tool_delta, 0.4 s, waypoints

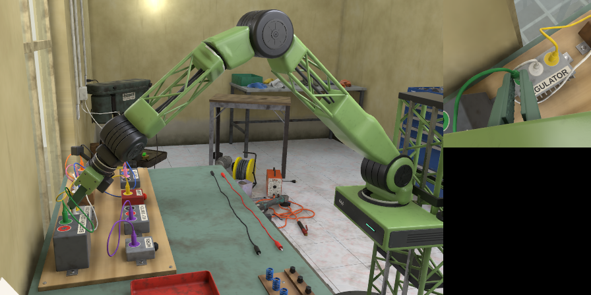R -386 441 978, -62 79 5, 8 0 100, 10. Base. Camera 1374, 1 27 96, 100 -2 0

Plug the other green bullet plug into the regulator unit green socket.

R494500507500501500490 B500500500
